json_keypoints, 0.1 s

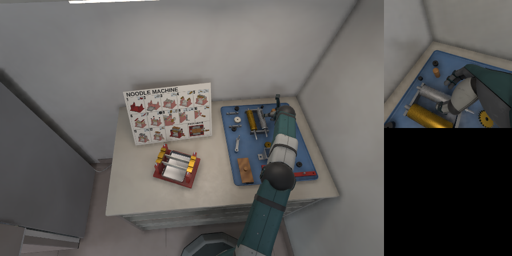R 490 -645 88, 65 6 -76, -44 -78 -45, 45, tips 15 17 124, 23 77 125, 7 77 125. Base. Camera 202 67 1012, 43 -31 -85, -58 -82 0
{"arm": {"points": [411.9, -652.8, 179.3, 504.4, -620.0, 102.9, 475.4, -670.7, 73.9], "thumb": [15.0, 16.7, 124.4], "index": [23.5, 77.0, 125.2], "middle": [6.5, 76.8, 124.9]}, "base": [0.0, 0.0, 0.000]}

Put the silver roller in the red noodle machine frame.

{"arm": {"points": [420.7, -653.4, 150.9, 515.2, -621.2, 76.6, 485.6, -671.6, 46.3], "thumb": [15.2, 16.1, 124.3], "index": [23.5, 77.2, 125.2], "middle": [6.5, 76.9, 124.9]}}
